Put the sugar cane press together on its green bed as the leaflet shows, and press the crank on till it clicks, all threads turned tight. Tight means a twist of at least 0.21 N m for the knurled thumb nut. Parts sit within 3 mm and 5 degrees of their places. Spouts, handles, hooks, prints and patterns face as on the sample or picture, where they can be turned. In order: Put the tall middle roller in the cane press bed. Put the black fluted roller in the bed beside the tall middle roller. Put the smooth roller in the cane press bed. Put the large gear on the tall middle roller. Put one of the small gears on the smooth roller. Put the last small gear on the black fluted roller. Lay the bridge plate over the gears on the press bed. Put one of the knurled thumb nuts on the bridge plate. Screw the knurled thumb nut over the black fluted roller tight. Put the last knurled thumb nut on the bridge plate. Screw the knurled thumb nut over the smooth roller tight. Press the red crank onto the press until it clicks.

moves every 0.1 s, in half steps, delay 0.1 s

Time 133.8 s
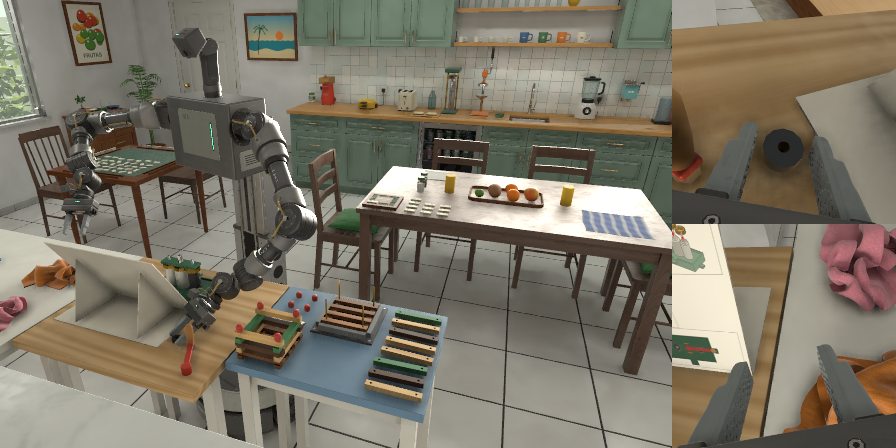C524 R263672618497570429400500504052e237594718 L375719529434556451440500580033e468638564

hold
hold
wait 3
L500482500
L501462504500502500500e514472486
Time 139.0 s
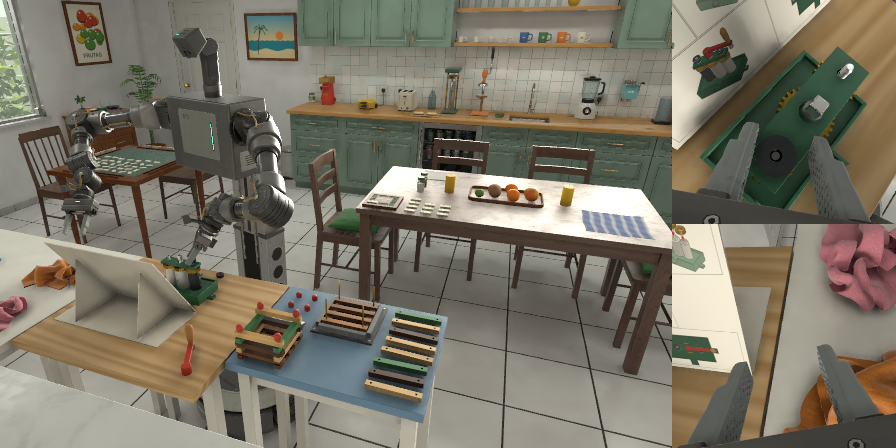C524 R263672618497570429400499504052e237594718 L370687596446584493484498599041e442613544

L505504491504500462500e294380480
L508504493505500459500e326400506
Re499494496 L511504496505498457500e358420517
L514504499505498457500e385436526
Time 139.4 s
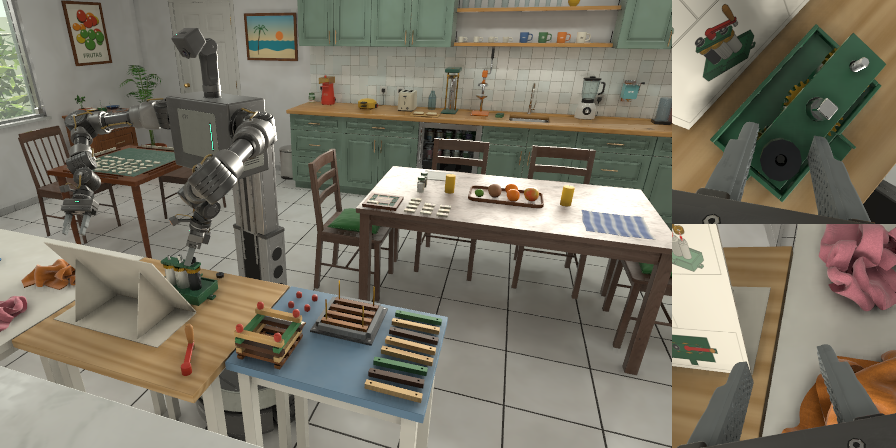C524 R262672618497570429400500504052e237594718 L370688595468595495483499599041e410594543

L513502501505500457500e407446526
L512502502506500461500e430458525
L510500503506500465500
L508502503505500474500
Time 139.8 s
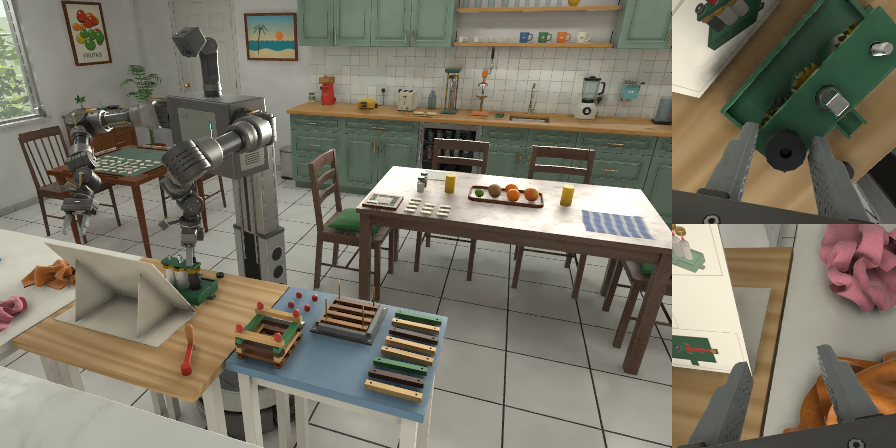C524 R262672618497570429400500504052e237593718 L373688595494600499483500599041e395585547

L505500502503500486500
hold
L502500499
hold
